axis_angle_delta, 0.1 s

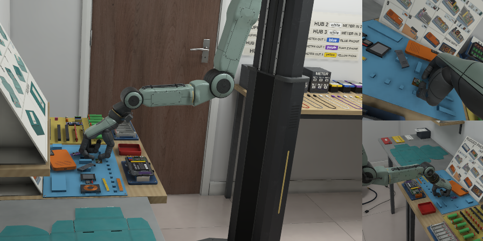R 609 -101 0, 2 12 -99, 91 -41 -3, 1, tips 22 42 129, 24 71 131, 8 52 89, -14 48 79. Camera 1319 1511 705, -53 -80 -29, -85 53 9

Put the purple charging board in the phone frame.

position: 0.0 0.0 0.7; gripper: 0.1; thumb: 0.0 0.0 0.0; index: 0.0 0.0 0.0; middle: 0.0 0.0 0.0; ring: 0.0 0.0 0.0
